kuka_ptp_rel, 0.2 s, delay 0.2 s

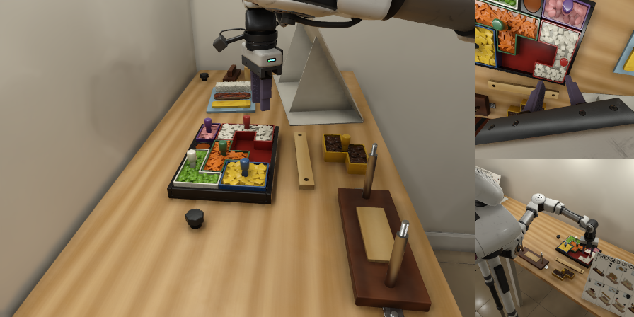R joints -32 104 98 105 -102 -79 -112, 703 -171 104, 0 0 -100, 65 -76 1, 40. Torso joints 675. Base. Camera 469 554 407, 33 -80 -51, -93 -36 -4

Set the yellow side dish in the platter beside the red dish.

PTP_REL {A1 -3.07, A2 1.36, A3 -1.58, A4 10.52, A5 0.56, A6 1.40, A7 -7.29}
